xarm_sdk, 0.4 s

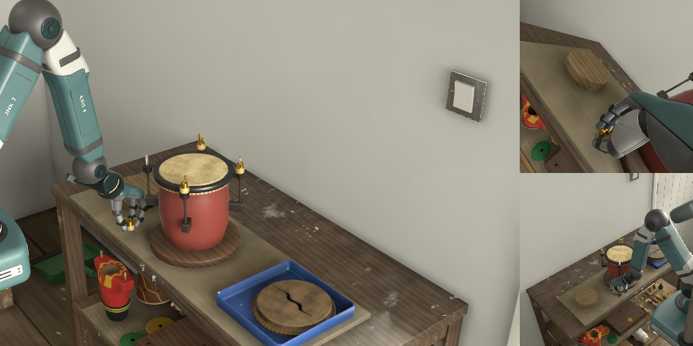R 461 105 43, 0 0 -100, 98 22 0, 12, tips 15 31 124, 24 56 126, 7 60 125. Base. Camera -288 -1314 1029, 56 68 -47, 78 -62 2
arm.set_servo_cartesian([460.9, 105.2, 43.0, 179.9, 0.1, 102.7])
arm.set_gripper_position(110)
arm.move_thumb(15.4, 30.7, 124.3)
arm.move_index(24.4, 56.5, 125.7)
arm.move_middle(6.8, 59.7, 125.2)
base.move(0.0, 0.0, 0.0)

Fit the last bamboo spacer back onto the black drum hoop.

arm.set_servo_cartesian([460.6, 105.2, 57.1, 179.9, 0.1, 102.7])
arm.set_gripper_position(0)
arm.move_thumb(15.8, 39.1, 122.3)
arm.move_index(23.5, 52.7, 124.4)
arm.move_middle(6.5, 55.5, 123.7)
base.move(0.1, 0.0, 0.0)
